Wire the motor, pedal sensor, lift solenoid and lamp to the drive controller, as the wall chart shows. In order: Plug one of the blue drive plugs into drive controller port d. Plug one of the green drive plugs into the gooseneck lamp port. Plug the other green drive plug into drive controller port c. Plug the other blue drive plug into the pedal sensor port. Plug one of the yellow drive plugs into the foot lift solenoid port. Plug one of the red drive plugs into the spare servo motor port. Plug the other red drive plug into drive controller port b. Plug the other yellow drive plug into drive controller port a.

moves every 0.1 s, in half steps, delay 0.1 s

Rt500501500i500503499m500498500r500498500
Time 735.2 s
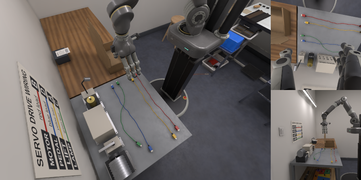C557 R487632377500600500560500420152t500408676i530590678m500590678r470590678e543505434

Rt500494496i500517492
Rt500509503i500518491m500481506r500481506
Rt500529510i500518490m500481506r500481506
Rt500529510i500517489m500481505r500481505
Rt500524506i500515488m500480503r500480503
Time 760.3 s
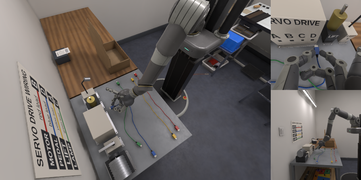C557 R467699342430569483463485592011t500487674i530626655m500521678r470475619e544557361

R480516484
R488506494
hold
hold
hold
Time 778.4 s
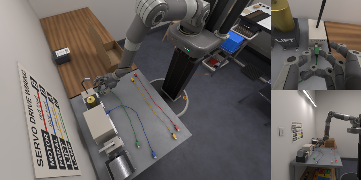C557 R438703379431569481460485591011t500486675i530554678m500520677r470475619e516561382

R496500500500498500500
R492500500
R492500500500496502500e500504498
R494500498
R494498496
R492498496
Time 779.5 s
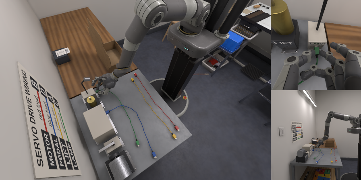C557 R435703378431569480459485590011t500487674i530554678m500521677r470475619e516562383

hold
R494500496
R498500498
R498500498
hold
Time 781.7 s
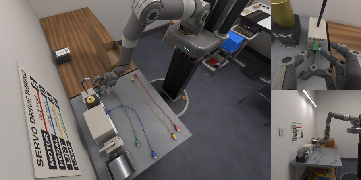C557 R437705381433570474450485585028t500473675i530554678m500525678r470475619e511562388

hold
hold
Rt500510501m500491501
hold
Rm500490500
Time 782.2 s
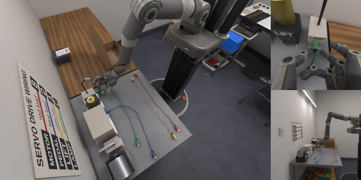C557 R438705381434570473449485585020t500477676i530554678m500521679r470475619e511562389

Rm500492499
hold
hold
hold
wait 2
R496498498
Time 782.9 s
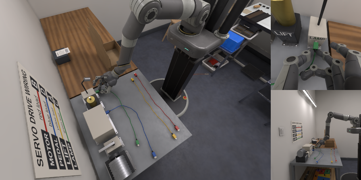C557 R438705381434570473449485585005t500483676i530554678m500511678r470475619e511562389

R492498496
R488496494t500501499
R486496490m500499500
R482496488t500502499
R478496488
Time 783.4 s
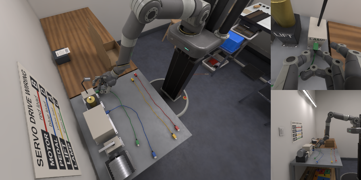C557 R437705381435571473449485585005t500483676i530554678m500511678r470475619e511562389

R476496486
R480498486t500503500
R480496486m500498500
hold
R482496488
R484496490
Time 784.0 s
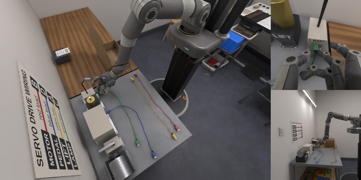C557 R436705380435571473449485585005t500484676i530554678m500512678r470475619e510562390

R496496496e504502492
R508496504
R508498504t500499500m500498499
Rm500497499
R502500502t500499500m500499499
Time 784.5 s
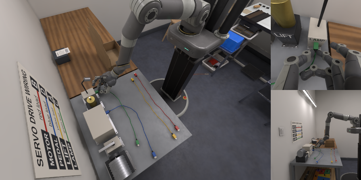C557 R437704381434570472449485585003t500484676i530554678m500511678r470475619e511562389

hold
R502500500m500501500
hold
hold
hold
Rt500490500i500512500m500509500
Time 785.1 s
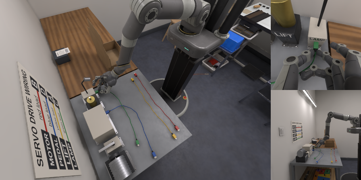C557 R437704381434570473449485585004t500483676i530554678m500511678r470475619e511562389

hold
Rm500510500
Rm500508500
hold
hold
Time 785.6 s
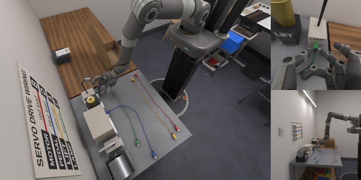C557 R437704381434570473449485585026t500474676i530566678m500523678r470475619e511562389

hold
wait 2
R510486506
R524470508500498500500
R546460496498490500500
R562458476498480500500
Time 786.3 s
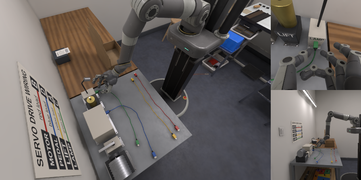C557 R439701382434570472448485584028t500473676i530566678m500525678r470475619e512558390

R560472464498472498500e512464510
R552486456496466496500e502482512
R546496452496462496500
R544500448496462496500
R544500446496464496500
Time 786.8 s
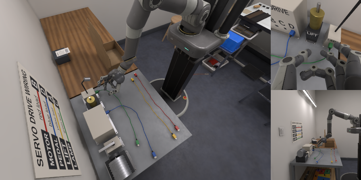C557 R455695372445570454428488568028t500473676i530566678m500525678r470475619e514550392

R542500446498464496500e498500504
R542500448498462496500e500502498
R542500446498462496500e500504498
R540502446498464496500e500504498
R538502444498464494500e500506496
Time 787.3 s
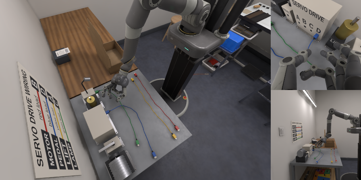C557 R468694357466571438409491539028t500473676i530566678m500525678r470475619e514550393

R538500442498464494500e500508492
R536500442498464496500e502508488
R534500440500462496500e504512484
R532500438500464496500e506514482
R530500438500464494500e508516478
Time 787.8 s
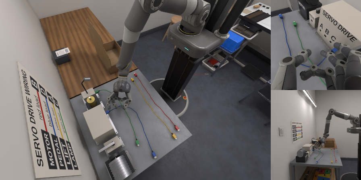C557 R479695340493571430400496506028t500473676i530566678m500525678r470475619e515552390

R530498436500464494500
R532498428500466496500
R536500418500470496500
R542500412500482498500
R546500408500494500500e534510456
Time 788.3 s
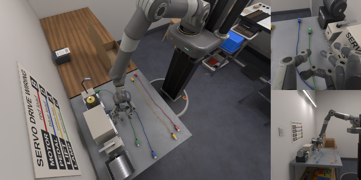C557 R488695321519571432403500474028t500473676i530566678m500525678r470475619e518558382

R548508410e536514454
R546516412e532520458
R540524426e526526464
R534530444
R524528464
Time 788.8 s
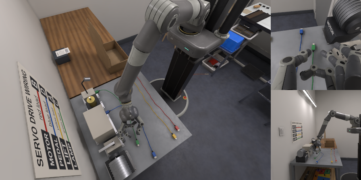C557 R501698297521571433404500471028t500473676i530566678m500525678r470475619e526563371

R514522482
R506510492
hold
hold
hold
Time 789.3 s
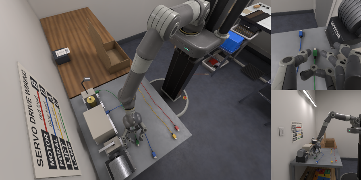C557 R505703291520571432404500471028t500473676i530566678m500525678r470475619e528568368

hold
R502514500500498500500
R502526500
R500530500
R500528500
R500520500
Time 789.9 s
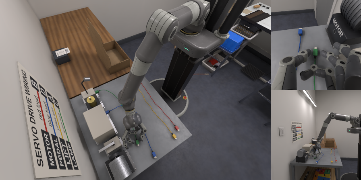C557 R505708291521571433405500470028t500473676i530566678m500525678r470475619e527572368

R500512502
hold
hold
R500500500
hold
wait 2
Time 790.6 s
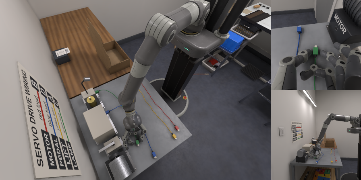C557 R505711291521571432404500470028t500473676i530566678m500525678r470475619e526574367

Rt500510500m500486497
Rm500484495
Rm500485495
Rt500507499m500485494
Rt500510498m500484493
Rt500514496
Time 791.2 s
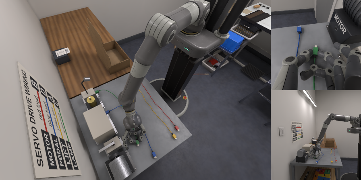C557 R505711291521571432404500470012t500479677i530566678m500514676r470475619e526574367

Rt500518494
Rt500521492
Rt500522490
hold
hold
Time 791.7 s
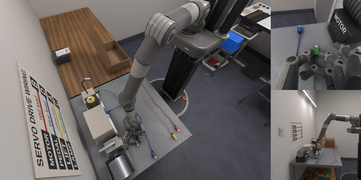C557 R505711291521571432404500470011t500484676i530566678m500518676r470475619e526574367

hold
hold
R498482506
R496466512500504500500
R494456520500516502500
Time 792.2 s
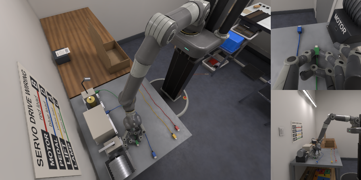C557 R505709292521571432404500470011t500485675i530566678m500520677r470475619e526573368

R494456526500528502500e514438510
R490462528498534502500e518444508
R488470528498534504500
R486478530500534504500
R484482532500536504500
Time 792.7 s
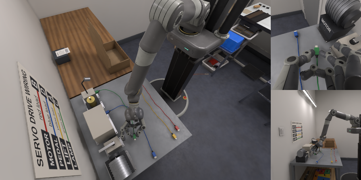C557 R502699299502570429400498495011t500486675i530566678m500520677r470475619e530558370

R484488534500536504500
R482492534502536504500
R478494532502536504500
R478498534500536504500e536494478
R478500532500534504500e538498476
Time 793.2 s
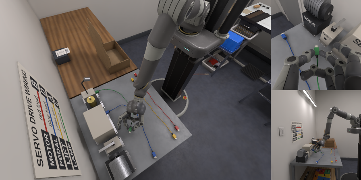C557 R496695308476571433404494529011t500486675i530566678m500520677r470475619e536552369

R478500532502536504500e540498476
R478498532502536504500e542500474
R478498532502536504500
R478500530502536504500
R476502530502536504500
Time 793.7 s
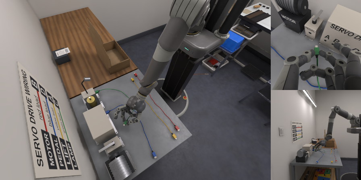C557 R490695318454570446419492559011t500486675i530566678m500520677r470475619e546551363

R476502528502536504500
R474504528504536504500
R472506526504536504500
R470506522504536504500
R466508518504536504500
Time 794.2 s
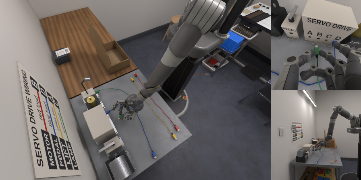C557 R482696327437570467444488582011t500486675i530566678m500520677r470475619e557554357

R464514512504534504500e566552462
R458522500502526502500e546560468
R454526490500518502500
R460524488
R476518488
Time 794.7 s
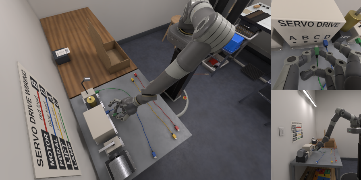C557 R471701330429569486468486594011t500486675i530566678m500520677r470475619e568567349

R490508494
hold
R500498500500500500500
R500500500
hold
hold
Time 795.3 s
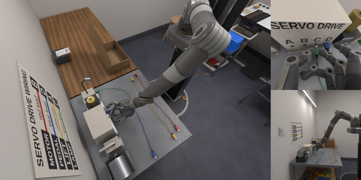C557 R468703328429569487469485594011t500486675i530566678m500520677r470475619e567571348

hold
R496500500500498500500
R492500498
R492500496498496500500
R494500498
R492500498500498498500
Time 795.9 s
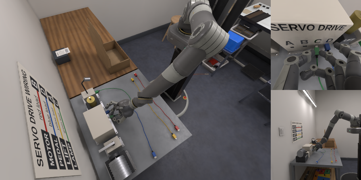C557 R467703327429569486467486593011t500486675i530566678m500520677r470475619e565570349

R492498496
R492498496
R490500494
R488500494
R486500492
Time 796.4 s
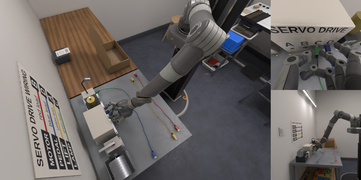C557 R466703327430570485466486593011t500487675i530566678m500521677r470475619e563570350

R486500496
hold
R494500500
R498500502t500491504
Rt500486505
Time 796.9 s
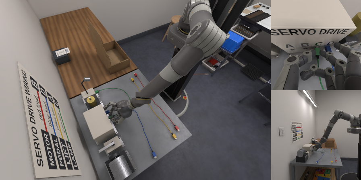C557 R465703326430570485466486593010t500488674i530566678m500522677r470475619e563571349

R498500502t500483506
hold
Rt500502500
Rt500515495
Rt500525490
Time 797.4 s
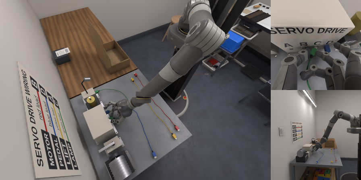C557 R465703327430570485466486593013t500471680i530566678m500507672r470475619e562570350

Rt500530488
Rt500531486
Rt500530484
Rt500529484
hold
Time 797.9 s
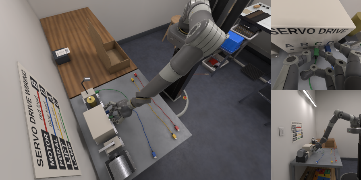C557 R465703327430570485466486593011t500485675i530566678m500519676r470475619e563570350

Rt500521489
R504498502
R510498506
R514500508
R518502510
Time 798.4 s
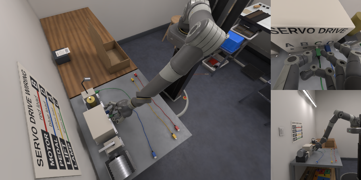C557 R466703327430569485466486593011t500490673i530566678m500524678r470475619e563570350

R516500510
R510500506
R504502504
R502500502
hold
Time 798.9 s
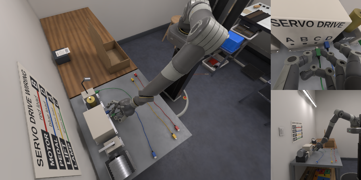C557 R469703329430569485466486593011t500490673i530566678m500524678r470475619e564568350

hold
hold
hold
R506496508498496500500
R514492518494492498500
R514498538490486496500
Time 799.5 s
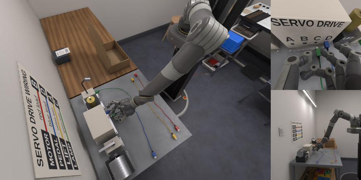C557 R470703330430569484465486593011t500490673i530566678m500524678r470475619e562567351

R510512548488480494500
R506528536488480492500
R502538516488484492500
R502534504492488494500
R500522502494492496500
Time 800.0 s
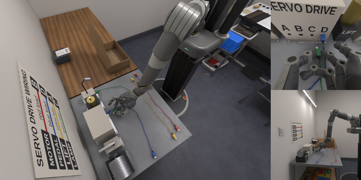C557 R472707338437570467452497587011t500490673i530566678m500524678r470475619e540563361

R500512502
hold
hold
hold
Rt500485500m500501500
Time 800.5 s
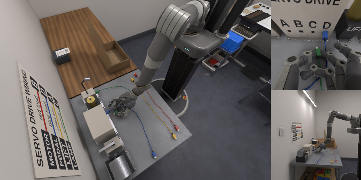C557 R472710338439570463449500586011t500490673i530566678m500524678r470475619e536565363

Rt500488498
Rt500490496m500502500
Rt500489499
Rt500493503m500501500
Rt500496505
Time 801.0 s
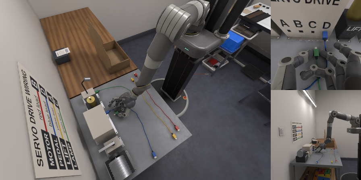C557 R472710338439570463449500586024t500478670i530566678m500525678r470475619e536565363

Rm500500501
hold
Rt500500501
Rt500500501
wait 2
R500490500
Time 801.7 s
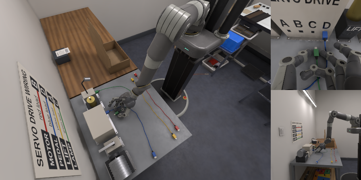C557 R472710338439570463449500586028t500473676i530566678m500524678r470475619e536565363

R500480502
R500470502e510472504
R502466502e512468504
R506474502e508476504
R506488502e506488502
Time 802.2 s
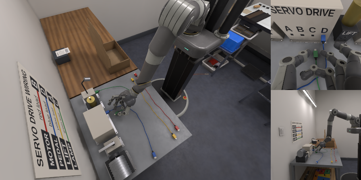C557 R473704338439570463449500586028t500473676i530566678m500525679r470475619e537559364

R504498502e504496500
hold
hold
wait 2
R502514502500508500500
R506528504500518500500
